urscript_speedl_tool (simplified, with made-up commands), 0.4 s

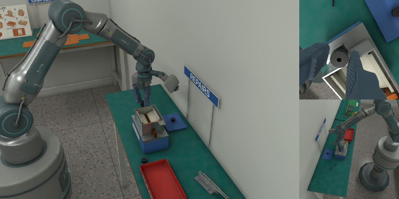R -45 742 1159, -1 100 1, 85 1 -53, 31. Base. Camera 898, -2 53 85, 100 3 0

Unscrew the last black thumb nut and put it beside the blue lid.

speedl(in_tool([-0.003, 0.001, 0.000, -0.01, -0.01, 0.32]), a=5)
rq_move(166)
set_base([0.000, 0.000, 0.000])
